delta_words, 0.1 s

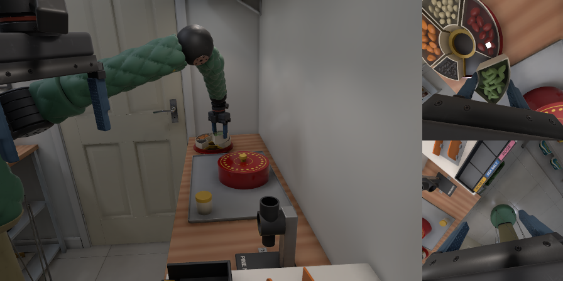R -197 105 325, 0 100 0, -56 0 -83, 110. L 20 465 1301, 0 100 0, 74 0 -67, 59. Base. Camera 1411, -2 35 93, 100 5 0

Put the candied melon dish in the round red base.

R left 1 tipaway 0 L left 16 up 1 away 14 cw 21 close 10 B500500500
